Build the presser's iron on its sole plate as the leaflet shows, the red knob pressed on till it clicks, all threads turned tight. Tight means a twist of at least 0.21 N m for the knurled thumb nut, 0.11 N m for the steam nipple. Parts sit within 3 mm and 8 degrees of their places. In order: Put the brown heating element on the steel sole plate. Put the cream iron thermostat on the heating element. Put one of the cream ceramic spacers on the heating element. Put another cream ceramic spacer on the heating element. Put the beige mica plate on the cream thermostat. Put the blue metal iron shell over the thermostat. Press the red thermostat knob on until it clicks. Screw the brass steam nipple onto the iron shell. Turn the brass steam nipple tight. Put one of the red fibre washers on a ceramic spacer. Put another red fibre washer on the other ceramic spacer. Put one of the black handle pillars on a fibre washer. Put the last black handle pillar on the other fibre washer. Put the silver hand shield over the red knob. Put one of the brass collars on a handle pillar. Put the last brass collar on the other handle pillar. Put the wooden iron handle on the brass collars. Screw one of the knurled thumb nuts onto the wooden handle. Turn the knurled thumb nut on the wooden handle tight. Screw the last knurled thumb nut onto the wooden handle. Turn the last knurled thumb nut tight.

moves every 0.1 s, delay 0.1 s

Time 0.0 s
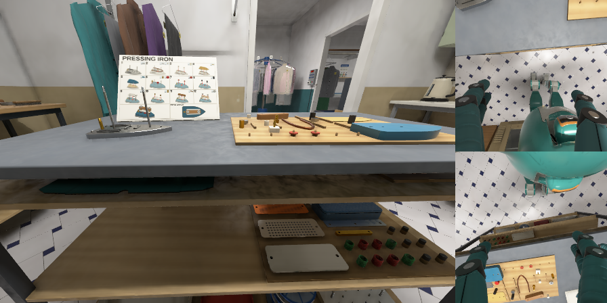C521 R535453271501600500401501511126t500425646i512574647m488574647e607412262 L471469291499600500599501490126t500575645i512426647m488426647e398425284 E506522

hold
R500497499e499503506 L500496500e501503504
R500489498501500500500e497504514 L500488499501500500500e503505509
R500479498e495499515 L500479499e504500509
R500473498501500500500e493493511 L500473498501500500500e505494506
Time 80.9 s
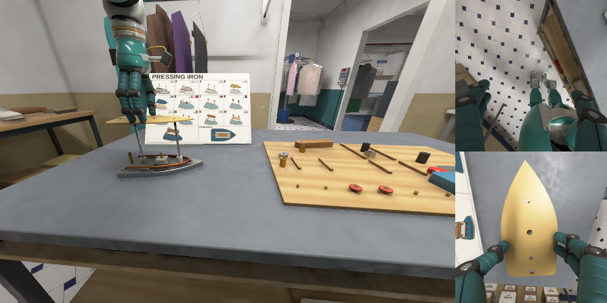C523 R446516343499600499508499400071t500456646i512544647m488544647e467465272 L429478228500600499561500579126t500575645i512426647m488426647e396449169 E448523

hold
R500501500
R500502499
R501504499
R501504500
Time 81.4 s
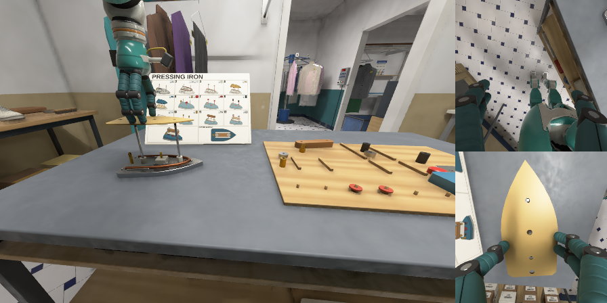C523 R447517343499600499508499400071t500456646i512544647m488544647e467466271 L429478228500600499561500579126t500575645i512426647m488426647e396449169 E448523

R500504500500500499500
R500503500
R500502500
hold
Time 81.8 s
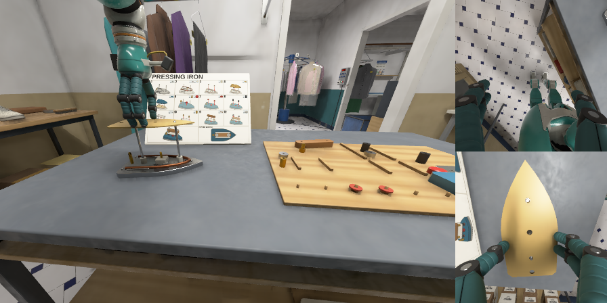C523 R447518343500600499508499400071t500456646i512544647m488544647e467467272 L429478228500600499561500579126t500575645i512426647m488426647e396449169 E448523

hold
R500505500
R500512500
R500521500
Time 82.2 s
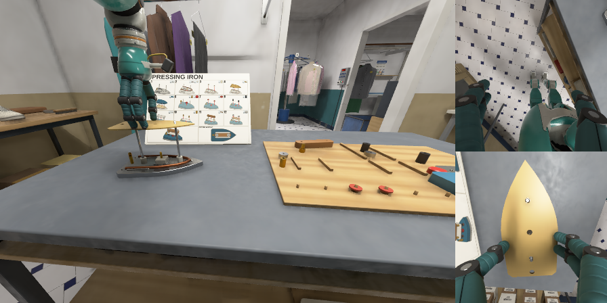C523 R447520343500600499508499400071t500456646i512544647m488544647e467467271 L429478228500600500561500579126t500575645i512426647m488426647e396449169 E448523

R500526500
R500529500
R500528500
R500523500
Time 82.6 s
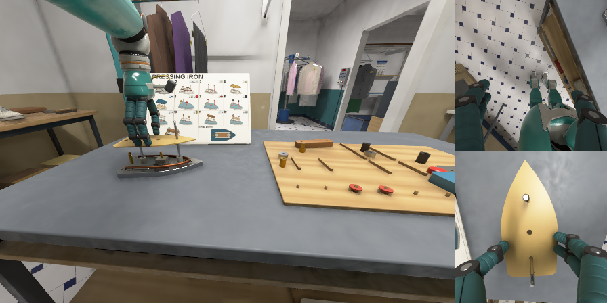C523 R447531343500600499508499400071t500456646i512544647m488544647e467473271 L429478228500600499561500579126t500575645i512426647m488426647e396449169 E448523

R500516500
R499507500
R500502499
hold
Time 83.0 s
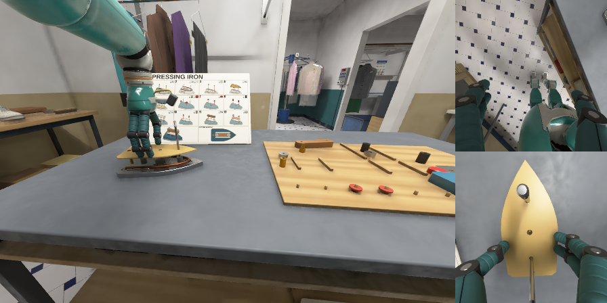C523 R447537343500600499508499400071t500456646i512544647m488544647e467476271 L429478228500600499561500579126t500575645i512426647m488426647e396449169 E448523

hold
hold
R500502500
R500504500
R500506500
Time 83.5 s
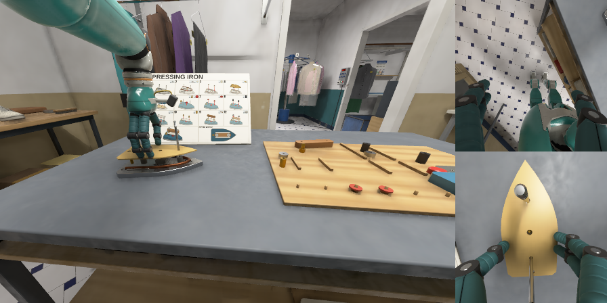C523 R447538343500600499508499400071t500456646i512544647m488544647e467477271 L429478228500600499561500579126t500575645i512426647m488426647e396449169 E448523

R500505500
R500505500
R500505500
R500506500
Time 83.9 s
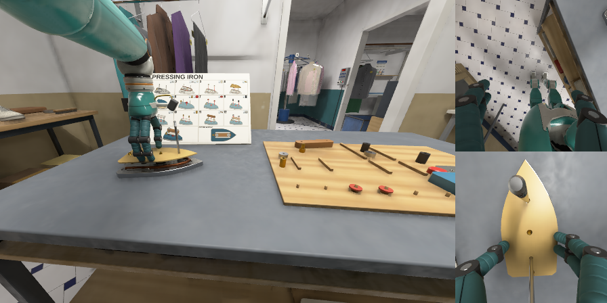C523 R447540343500600499508499400071t500456646i512544647m488544647e467478271 L429478228500600499561500579126t500575645i512426647m488426647e396449169 E448523

R500505500
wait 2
R500501500t500522496
Rt500516498i500488499m500488499
Rt500503500i500498500m500498500
Rt500494500i500505500m500505500
Rt500492500i500506500m500506500
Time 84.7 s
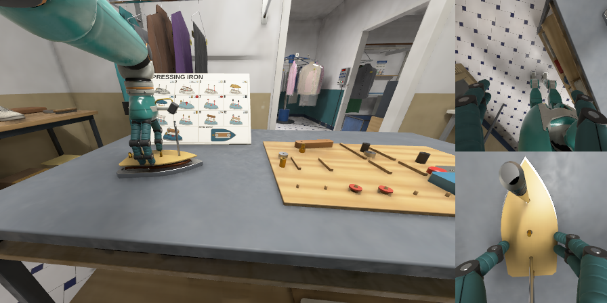C523 R447542343500600499508499400072t500456646i512545647m488545647e467479272 L429478228500600499561500579126t500575645i512426647m488426647e396449169 E448523

Rt500491500i500507500m500507500
Rt500493499i500506499m500505499
Rt500495499m500502499
Rt500498500i500500499m500499500
